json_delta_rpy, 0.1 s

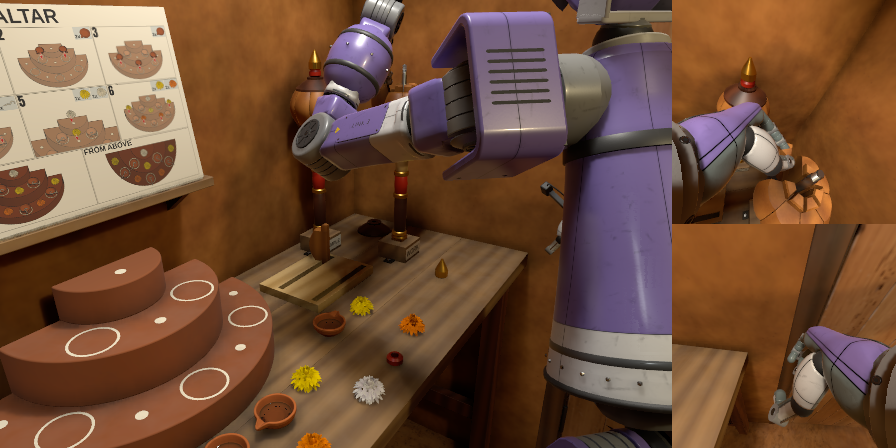R 435 -183 69, 34 22 -91, 54 -84 0, 30, tips 16 16 107, 16 78 108, 6 43 74, -10 40 66. L 620 198 443, 48 -58 -66, -65 -74 18, 1, tips 16 -36 124, 17 -59 125, 7 -45 63, -10 -43 55. Base. Camera -549 451 562, 92 -11 -37, -12 -99 -2

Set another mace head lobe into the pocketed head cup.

{"right": {"grip": 0.32}, "left": {"position": {"x": 2.0, "y": -4.3, "z": -0.6}, "rotation": {"roll": 1.6, "pitch": 1.2, "yaw": 0.0}, "grip": 0.00}}
